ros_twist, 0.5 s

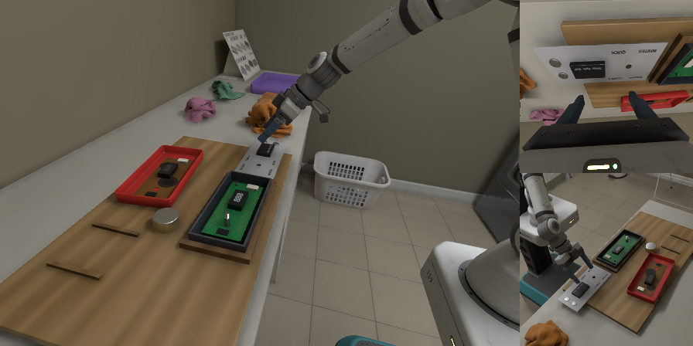R 613 -276 957, 59 4 -81, -6 100 0, 82. Camera 478 432 1258, 17 -84 -52, -97 -24 7

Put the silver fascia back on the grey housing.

twist: {linear: {x: -0.003, y: -0.057, z: -0.035}, angular: {x: 0.01, y: 0.00, z: -0.09}}
gripper: {position: 0.082}
